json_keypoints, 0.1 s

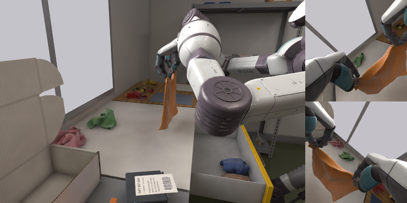R 704 -211 1117, 1 0 -100, 98 21 1, 0, tips 22 55 150, 30 66 153, 6 68 153. L 708 8 1112, 0 1 -100, -99 16 0, 0, tips 21 -52 151, 30 -70 153, 6 -68 153. Base. Camera 572 897 1273, 22 -93 -31, -97 -23 1
{"right": {"points": [703.1, -211.0, 1236.6, 694.7, -213.3, 1116.5, 714.3, -209.2, 1116.7], "thumb": [21.6, 54.6, 150.2], "index": [29.7, 66.5, 153.2], "middle": [6.3, 68.1, 153.1]}, "left": {"points": [707.8, 7.3, 1231.7, 697.7, 9.6, 1111.7, 717.5, 6.5, 1111.7], "thumb": [21.3, -52.3, 150.6], "index": [29.8, -70.0, 153.3], "middle": [6.1, -68.2, 152.5]}, "base": [0.0, 0.0, 0.000]}

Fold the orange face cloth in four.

{"right": {"points": [711.1, -212.4, 1213.8, 702.8, -214.7, 1093.7, 722.3, -210.6, 1093.9], "thumb": [24.6, 71.8, 142.7], "index": [29.1, 54.0, 147.6], "middle": [6.6, 63.0, 150.8]}, "left": {"points": [716.2, 8.9, 1206.7, 706.1, 10.6, 1086.7, 725.9, 7.5, 1086.7], "thumb": [24.5, -71.1, 142.6], "index": [29.2, -55.7, 147.4], "middle": [6.3, -63.9, 150.5]}}
